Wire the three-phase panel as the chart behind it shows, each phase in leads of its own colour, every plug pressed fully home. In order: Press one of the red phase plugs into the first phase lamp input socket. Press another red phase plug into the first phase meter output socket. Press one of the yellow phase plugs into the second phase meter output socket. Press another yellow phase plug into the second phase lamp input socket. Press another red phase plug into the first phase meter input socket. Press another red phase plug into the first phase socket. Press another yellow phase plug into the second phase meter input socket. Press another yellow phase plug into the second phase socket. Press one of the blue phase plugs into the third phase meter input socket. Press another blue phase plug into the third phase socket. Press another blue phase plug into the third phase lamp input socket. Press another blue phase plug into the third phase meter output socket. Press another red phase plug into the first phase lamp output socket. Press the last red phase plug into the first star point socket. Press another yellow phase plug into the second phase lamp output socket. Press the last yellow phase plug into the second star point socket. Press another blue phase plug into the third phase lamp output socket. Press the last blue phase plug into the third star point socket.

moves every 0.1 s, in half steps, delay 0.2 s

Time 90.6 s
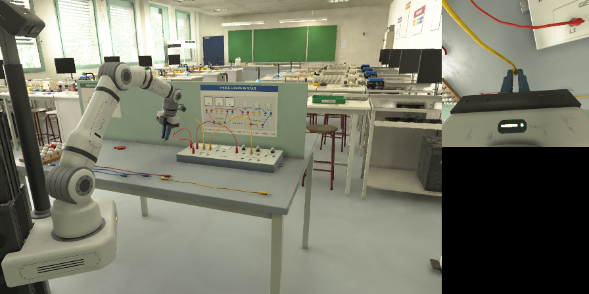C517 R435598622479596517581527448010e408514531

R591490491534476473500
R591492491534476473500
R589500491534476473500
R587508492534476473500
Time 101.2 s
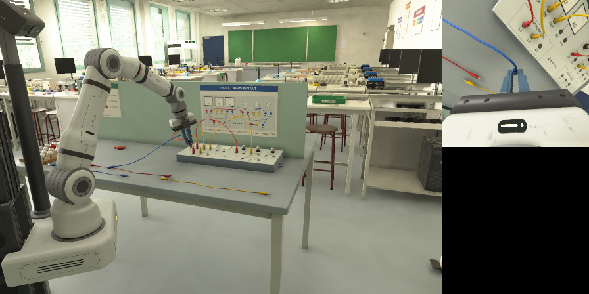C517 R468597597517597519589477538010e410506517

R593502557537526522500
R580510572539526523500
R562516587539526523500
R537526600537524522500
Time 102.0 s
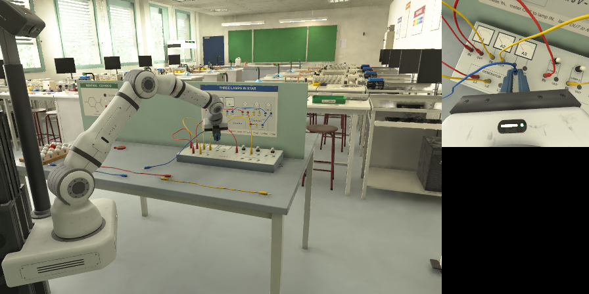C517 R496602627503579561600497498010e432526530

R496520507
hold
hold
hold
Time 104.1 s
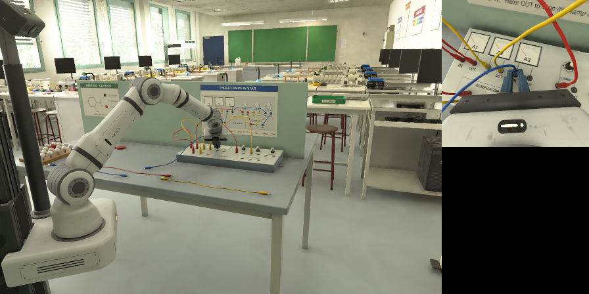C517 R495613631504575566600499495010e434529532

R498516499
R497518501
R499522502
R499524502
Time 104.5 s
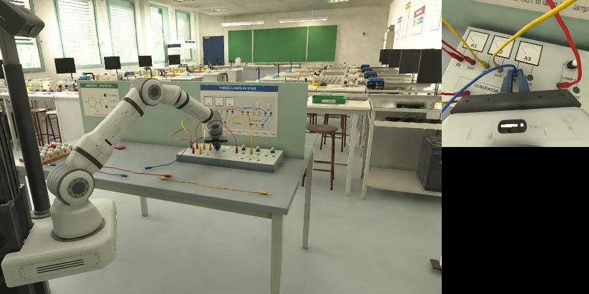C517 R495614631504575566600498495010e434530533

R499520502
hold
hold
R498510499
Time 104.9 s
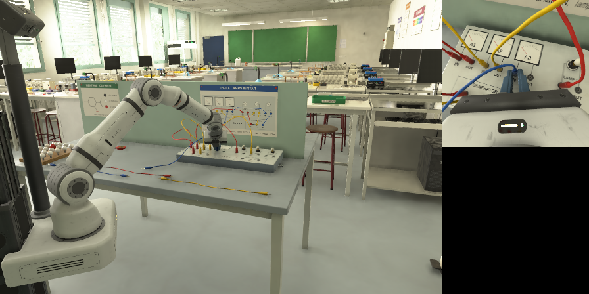C517 R495616631504575567600499495010e435530533

R498504499497500501513
R498502499
hold
hold
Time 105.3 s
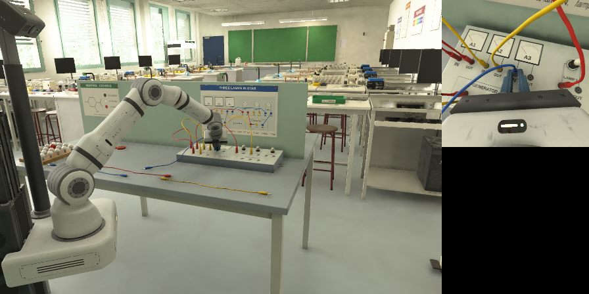C517 R495616631504575566600499495011e434530533

hold
hold
R501496496
R499476477
R492454453497502501500
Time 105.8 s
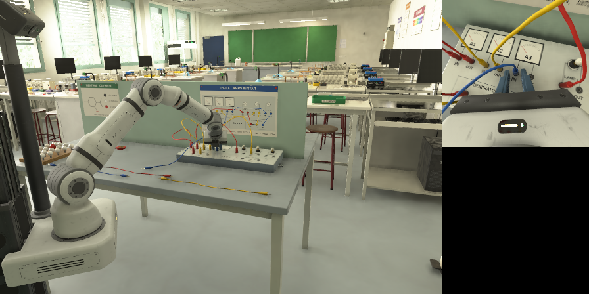C517 R495616631504575566600499495023e434530533

R477438436489508509500
R459440432478514516500
R439452441469520526500
R422466450461526530500
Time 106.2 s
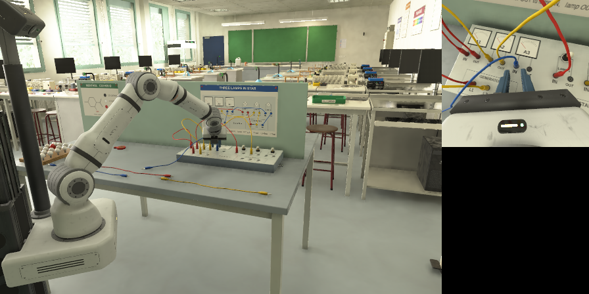C517 R492607621503578562600503492023e429520525

R409478462458528533500
R404488471456528532500
R400494476458528533500
R397498480458528533500
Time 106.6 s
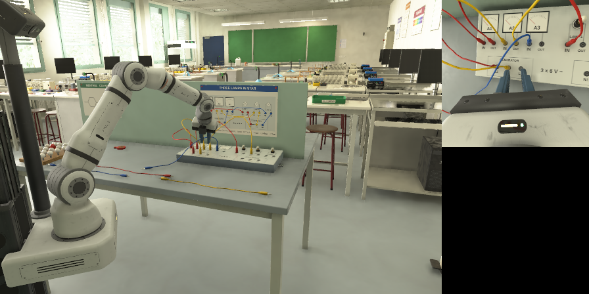C517 R476600612495591540594517472023e420514523

R395502479458528533500
R395506479458528533500
R397514480458528533500
R397518480458528533500
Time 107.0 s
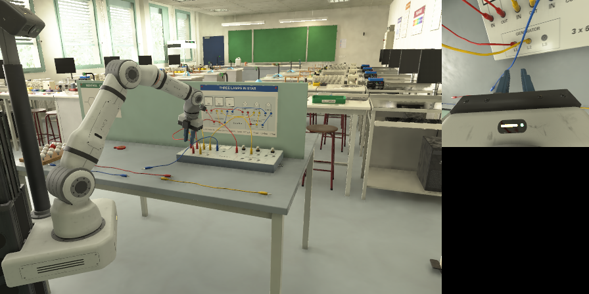C517 R456600607480597515581525448023e415514527

R399522482458528533500
R399526482458528533500
R401530483457528535500
R402532483457528535500
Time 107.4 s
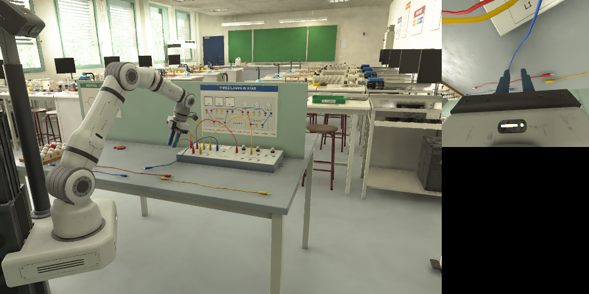C517 R436604603461592494563522426023e413517533

R410542486458528533500
R420550487460528531500
R444558490466524527500
R466556493474520523500
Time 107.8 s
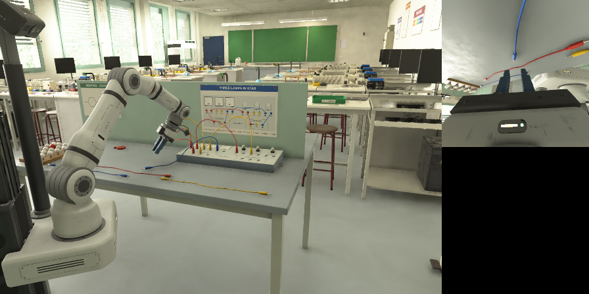C517 R417611599439576479543510410023e414524541

R486540498485512514500
R496518501
R500504500500500500500
hold
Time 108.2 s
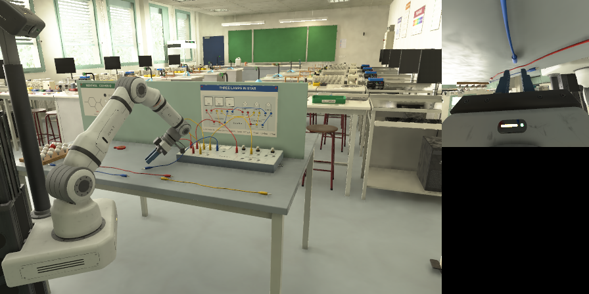C517 R411621598427564476532500405023e417530546

hold
hold
hold
R500510500
R501520498501498498500
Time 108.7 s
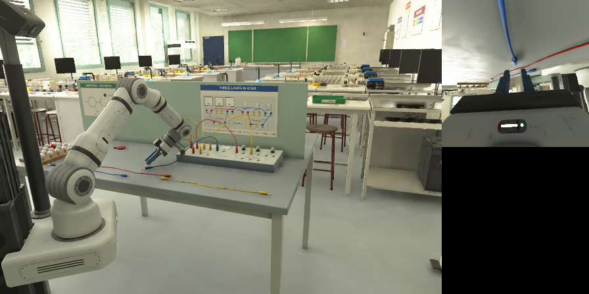C517 R411621598427564476532500405023e417530546

R499528497
R498526499
R500520500
R502512501
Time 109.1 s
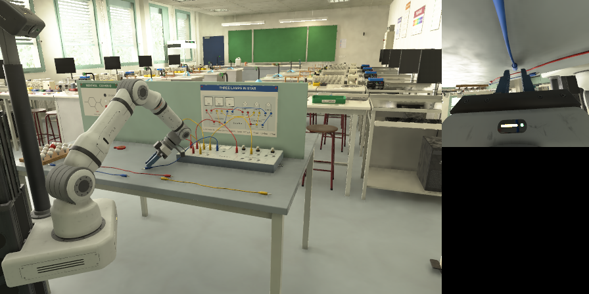C517 R411626598428564475533500405023e418532547

R500506500
hold
R500502500500500500476
hold
hold
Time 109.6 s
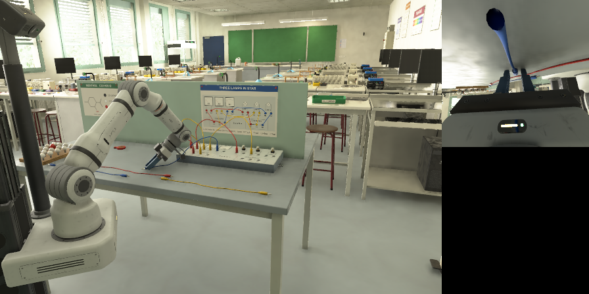C517 R411627598428564475533500405024e418533548

hold
hold
hold
hold
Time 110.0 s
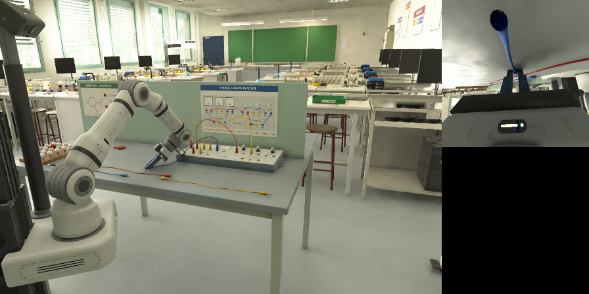C517 R411627598428564475533500406010e418533548

hold
R502474501511494493500
R506448502520486483500
R516428503528480478500
R530432505531476474500
R545440510533476475500
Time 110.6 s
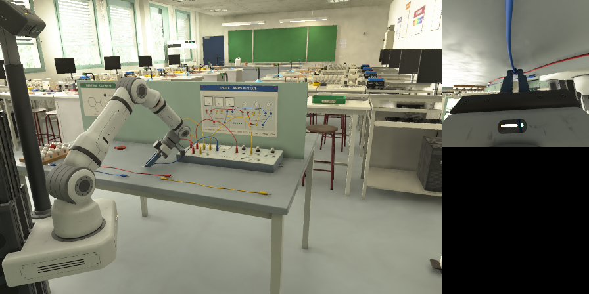C517 R412621598434572477539506408010e414525542

R553446511533476475500
R563454512534476473500
R571460514534476473500
R574466513534476473500
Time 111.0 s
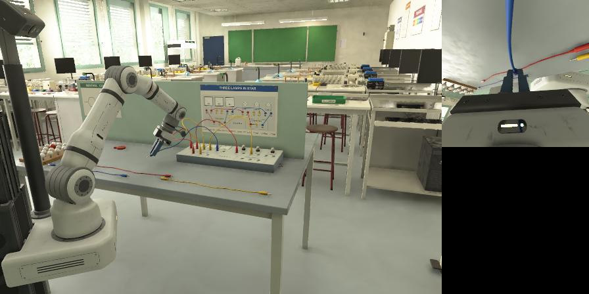C517 R421609600451586486556518419010e410517534

R575470516533476475500
R577472516534476473500
R581476517534476473500
R581478517536476474500
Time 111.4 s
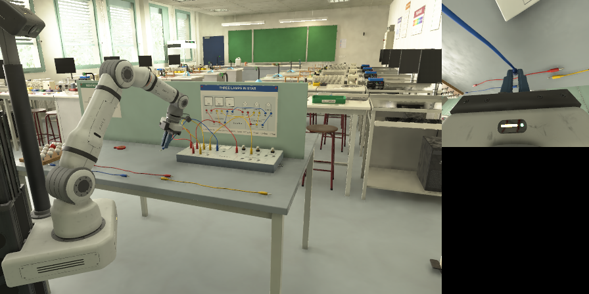C517 R436602604468595501572525435010e410512528

R581480517535478476500
R581482517534478473500
R581486517534478473500
R580490519534476473500
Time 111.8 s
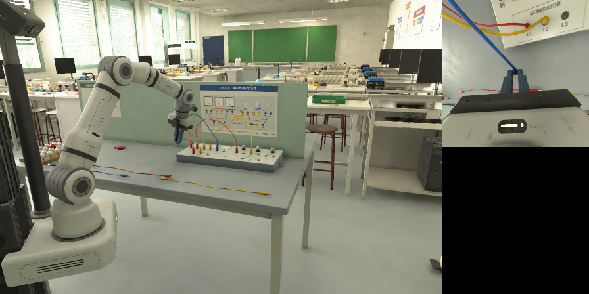C517 R453598607484596521586524454010e412510523

R580494519534476473500
R580502519534476473500
R576510518535478476500
R568526518535478476500
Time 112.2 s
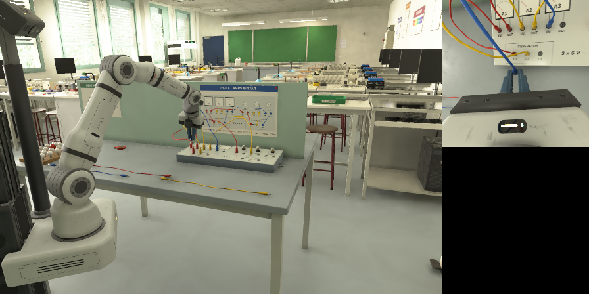C517 R469596611496591541596515475010e416510520

R556542514533478475500
R535554507523484480500
R518556504514492490500
R504540501506496496500
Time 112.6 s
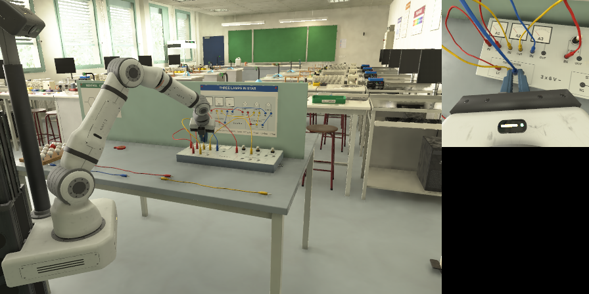C517 R482602614502579561600503493010e423514520

R499520502
hold
hold
hold
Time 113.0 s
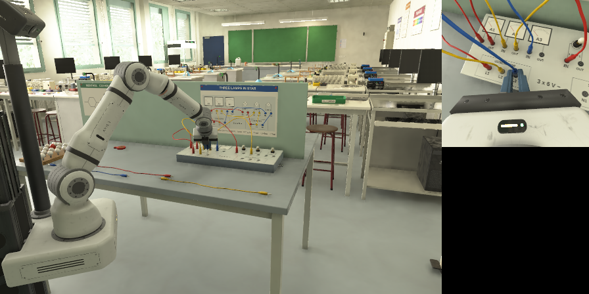C517 R483609615503577564600500496010e425515522

hold
hold
hold
R500502500
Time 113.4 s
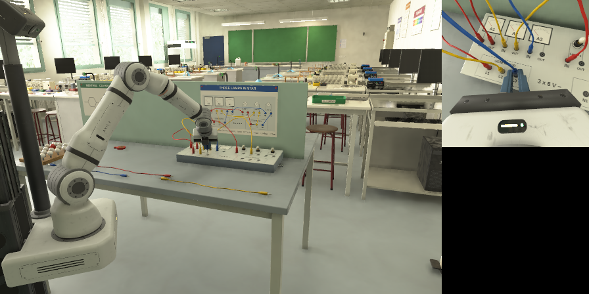C517 R483609615503577564600500496010e425515522

R500506500503500499500
R500510500503500497500
R501510498
R500508500
R500508500
